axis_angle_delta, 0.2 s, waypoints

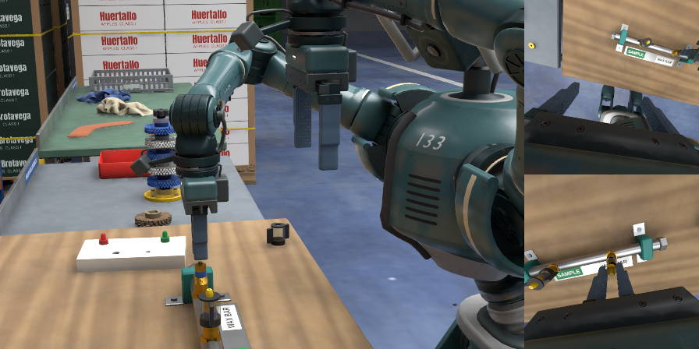R 428 -85 122, 0 0 -100, -1 -100 0, 17. L 311 167 329, 0 0 -100, 0 -100 0, 110. Base. Camera 520 991 512, -17 -95 -25, -98 18 -1

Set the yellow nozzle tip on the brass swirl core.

right position: 0.0 0.0 -0.4; gripper: 1.3
base: 0.0 0.0 0.0
